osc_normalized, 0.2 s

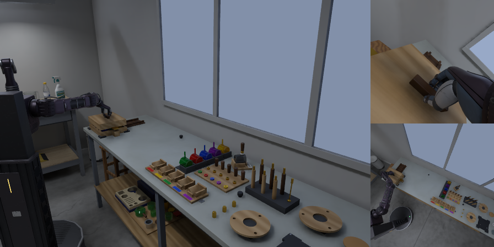R 661 -344 124, 1 1 -100, 60 -80 0, 12, tips 14 27 104, 20 51 105, 3 51 105, -10 51 101, -23 50 92. Base. Camera -1477 -916 732, 95 -3 -31, -4 -100 -2

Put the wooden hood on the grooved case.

[0.003, -0.001, -0.028, 0.000, 0.000, 0.000, 1.00, 0.000, 0.000, 0.000, 0.000, 0.000, 0.000, 0.000, 0.000, 0.000, 0.000, 0.000, 0.000, 0.000, 0.000, 0.000, 0.000, 0.000, 0.000]
